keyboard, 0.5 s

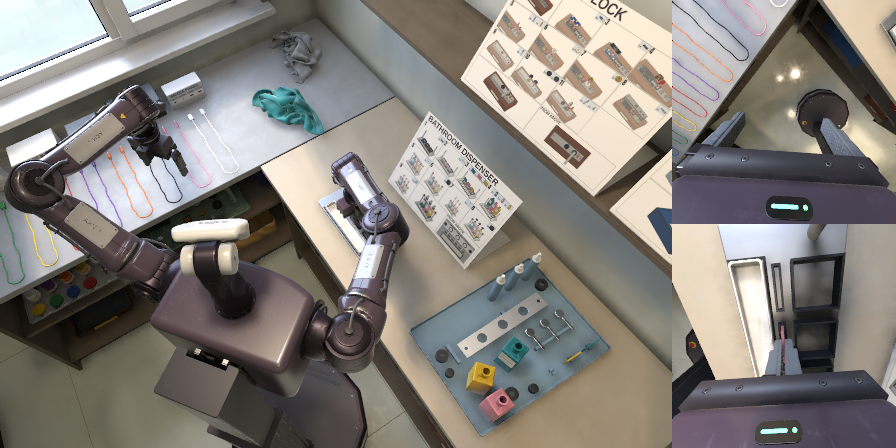R -19 1362 843, 0 100 0, 86 0 52, 3. L -541 1038 833, 0 100 0, 94 0 -35, 110. Base. Camera 2190, -5 86 52, 100 6 0

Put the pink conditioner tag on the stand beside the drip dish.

R> z11
